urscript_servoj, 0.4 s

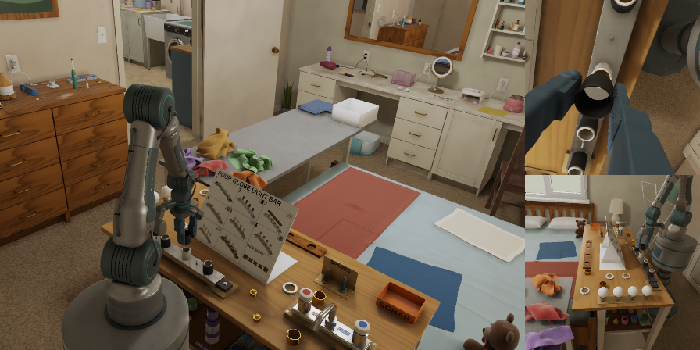R joints -26 16 137 0 26 -64, 350 159 928, 1 0 -100, -100 0 -1, 36. Torso joints 187. Base. Camera -488 -788 1863, 72 52 -46, 62 -78 7
servoj([-0.4617, 0.2805, 2.3974, 0.0025, 0.4547, -1.1116])
rq_move(152)
set_torso([0.187])
set_base([0.000, 0.000, 0.0000])

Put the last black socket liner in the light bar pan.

servoj([-0.4629, 0.3439, 2.4102, 0.0026, 0.3784, -1.1107])
rq_move(169)
set_base([0.000, 0.000, -0.0001])
